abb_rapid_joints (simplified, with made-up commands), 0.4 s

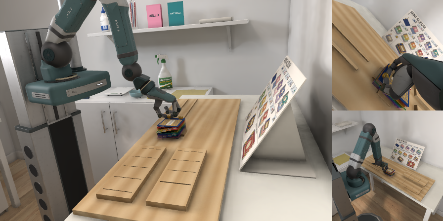R joints -21 34 139 -33 -1, 452 163 57, 5 1 -100, 93 36 6, 4, tips 17 33 107, 19 60 108, 7 45 69. Torso joints 723. Base. Camera 992 -649 414, -53 79 -31, 84 54 -9
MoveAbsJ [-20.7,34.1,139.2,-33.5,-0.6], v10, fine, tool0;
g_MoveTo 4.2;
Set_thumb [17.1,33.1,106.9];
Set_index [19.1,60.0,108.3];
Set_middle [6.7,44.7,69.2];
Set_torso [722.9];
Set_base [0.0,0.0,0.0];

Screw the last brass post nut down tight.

MoveAbsJ [-20.8,34.2,139.1,-33.6,-0.6], v10, fine, tool0;
g_MoveTo 9.9;
Set_thumb [18.5,29.8,106.4];
Set_index [17.7,64.8,108.2];
Set_middle [6.7,44.7,68.5];
